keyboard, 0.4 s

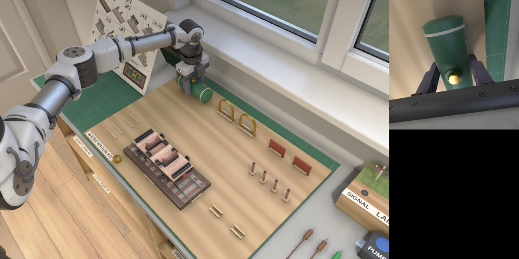R -39 770 876, 0 100 0, 74 0 67, 53. Base. Camera 817, -4 75 66, 100 5 0

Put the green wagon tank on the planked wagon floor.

> a12 r36 s40 x4
